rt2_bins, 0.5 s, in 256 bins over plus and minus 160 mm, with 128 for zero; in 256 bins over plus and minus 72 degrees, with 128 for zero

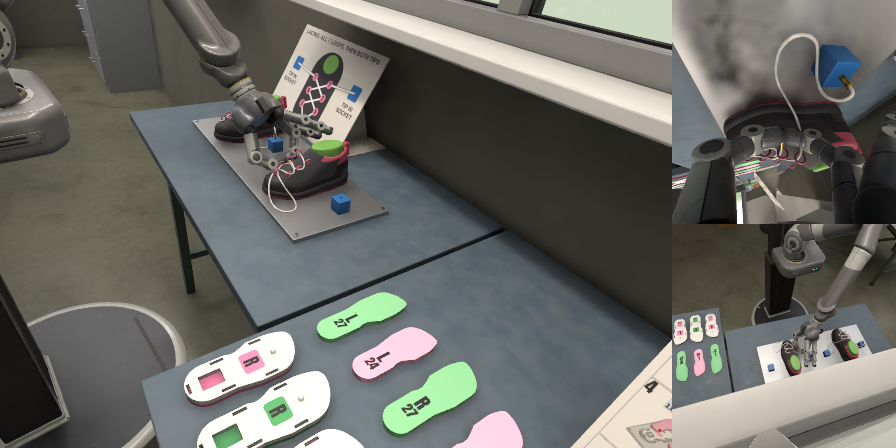R 562 -198 68, 27 -57 -78, 95 4 30, 0, tips 0 -13 159, 30 125 157, 0 8 161, -30 124 157. Base. Camera 51 -923 532, 56 59 -58, 76 -64 9

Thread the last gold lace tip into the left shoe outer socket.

0 127 135 120 135 141 134 255 128 134 124 128 117 136 128 119 124 128 118 136 128 128 128
